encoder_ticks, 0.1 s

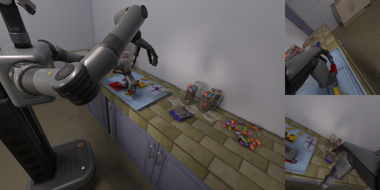R joints 80 79 -44 97 -98 88 -143, 566 -205 1119, 1 0 -100, 100 0 1, 96, tips 17 -11 123, 29 104 124, 6 105 125, -18 105 121. L joints 51 36 -49 99 68 -65 -9, 581 -18 822, 0 1 -100, -35 94 0, 17, tips 17 -23 108, 26 -68 109, 6 -45 65, -13 -42 58. Torso joints 546. Base. Camera 257 -793 1345, 41 74 -54, 90 -44 8
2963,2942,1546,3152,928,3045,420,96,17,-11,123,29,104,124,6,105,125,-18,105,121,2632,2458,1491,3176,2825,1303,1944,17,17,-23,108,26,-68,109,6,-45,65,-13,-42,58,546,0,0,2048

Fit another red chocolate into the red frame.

2963,2942,1546,3153,928,3045,420,96,17,-11,123,29,104,124,6,104,125,-18,105,121,2571,2507,1495,3269,2674,1303,2178,1,18,-30,106,25,-59,105,6,-45,64,-13,-42,57,546,0,0,2048
